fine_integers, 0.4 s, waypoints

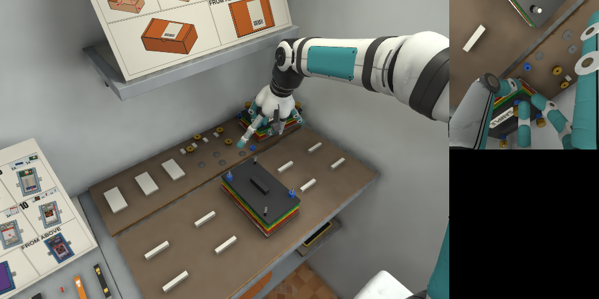R 604 -150 139, 26 0 -97, 96 -14 26, 22, tips 0 -20 146, 108 -35 133, 11 15 146, -11 15 146, -110 -36 132. Base. Camera 186 309 648, 57 -42 -70, -60 -80 -1
60428,-14964,13916,22334,19345,2930,2208,0,-2010,14615,10819,-3524,13338,1096,1490,14608,-1085,1501,14601,-11010,-3576,13176,0,0,0

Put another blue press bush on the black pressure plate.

61364,-14008,12642,19661,22185,2570,2447,0,-2017,14624,11249,-3682,12942,1190,1682,14638,-1182,1661,14632,-11270,-3639,12889,2,-9,-2
